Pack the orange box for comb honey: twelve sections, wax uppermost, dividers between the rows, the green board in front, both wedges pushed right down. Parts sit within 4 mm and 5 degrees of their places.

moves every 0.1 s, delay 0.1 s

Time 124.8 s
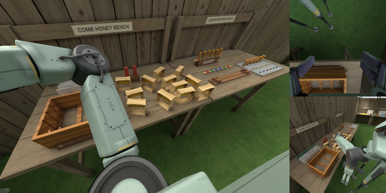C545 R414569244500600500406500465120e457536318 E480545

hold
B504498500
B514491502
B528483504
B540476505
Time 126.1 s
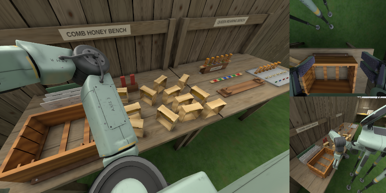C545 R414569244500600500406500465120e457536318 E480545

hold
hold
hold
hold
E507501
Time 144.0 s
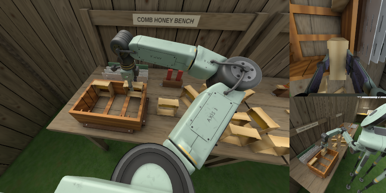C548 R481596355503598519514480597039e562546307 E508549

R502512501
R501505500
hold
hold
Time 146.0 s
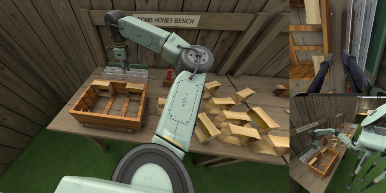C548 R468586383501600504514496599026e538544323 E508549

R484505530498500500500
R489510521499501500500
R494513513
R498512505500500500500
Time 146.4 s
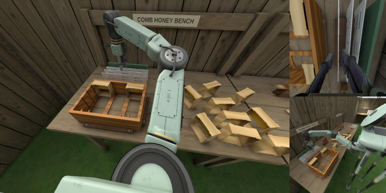C548 R461589394500600500514500599026e523547331 E508549

R500507501
hold
hold
hold
R500514499
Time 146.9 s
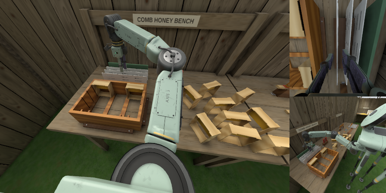C548 R461591395500600500514500599026e522549331 E508549

R501529498
R501536498
R500533499500500501474
R500522500
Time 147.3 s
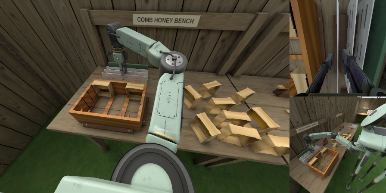C548 R461601394500600500514500599026e525553332 E508549

R500511500
hold
R500501500
hold
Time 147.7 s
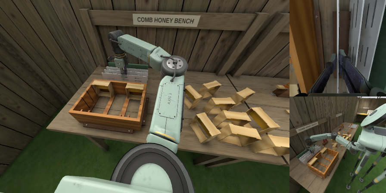C548 R461607394500600500514500599003e527556332 E508549

hold
R500490499
R500477499
R499462498
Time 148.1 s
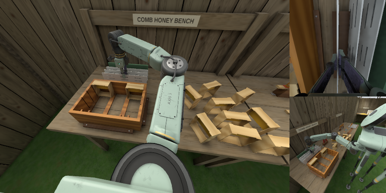C548 R461606394500600500514500599002e527556332 E508549

R499453497
R499449494
R498451489
R497453480
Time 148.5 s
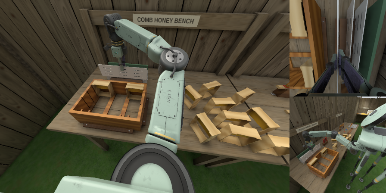C548 R461588393500600500514500599002e523547330 E508549

R496460472
R495470463
R494481456500500500500
R494491453
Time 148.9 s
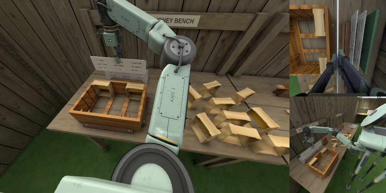C548 R459571384500600500514500599002e525538326 E508549

R494499455500500500500
R494504460
R495507469e511503497
R497510482499500500500
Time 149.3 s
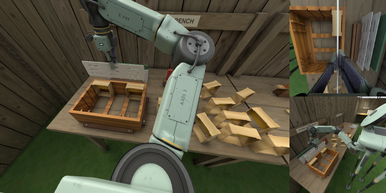C548 R457568362500600502514498599002e533534321 E508549

R499512492
R500511498
R500508500
hold
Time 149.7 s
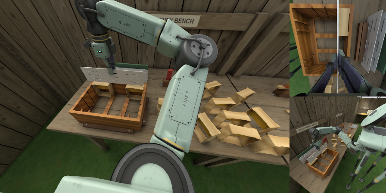C548 R456573357500600501514499599002e535536321 E508549

hold
hold
R500510500
R500520500
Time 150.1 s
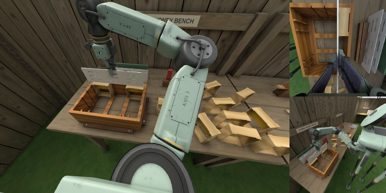C548 R456574357500600501514499599002e536537321 E508549

R500521500
R500515500
R500517500
R500522501
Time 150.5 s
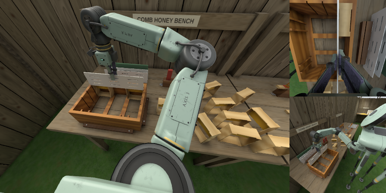C548 R456582357500600501514499599002e537540322 E508549

R500531500
R501539500
R500542500500500501500
R500539500
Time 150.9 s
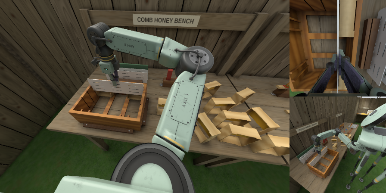C548 R456595357500600501514499599002e539546324 E508549

R500527500
R500517500
R500507500
hold
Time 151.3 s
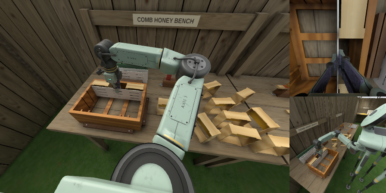C548 R456607357499600501514499599002e541551325 E508549

hold
R500504500
R500506500
R500507500
hold
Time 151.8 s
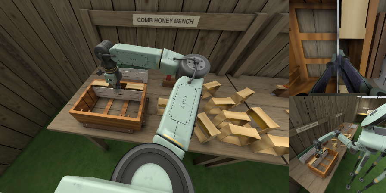C548 R456608358499600502514498599002e541552326 E508549

hold
R500504500
R500501500500500500510
R500501500500500500508
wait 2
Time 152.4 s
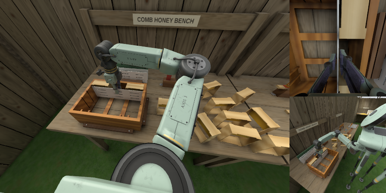C548 R456608357499600502514498599014e541551325 E508549

R500497500
R500488500
R501477500
R501463500
